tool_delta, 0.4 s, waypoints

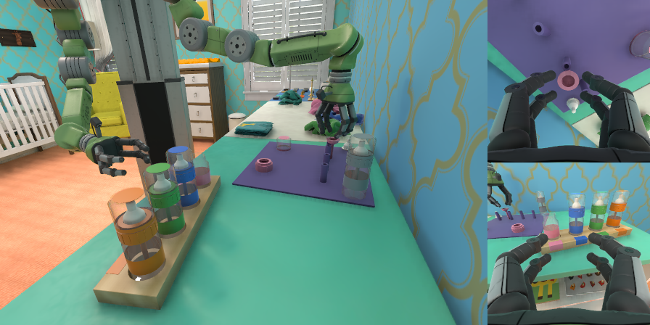R -302 226 561, 89 14 -44, -45 0 -89, 61, tips 19 -39 147, 18 38 146, -18 38 147, -18 -39 147. L 279 220 719, -1 100 1, -52 -1 86, 39, tips 18 28 147, 18 -28 147, -18 -27 146, -18 28 146. Base. Camera 322, -2 40 92, 100 5 0

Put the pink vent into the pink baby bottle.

R500500499499500500501t500500500i500501500m500500500r500499500 L498500501500499500501t500500500i500501500m500499500r500499500 B500500500
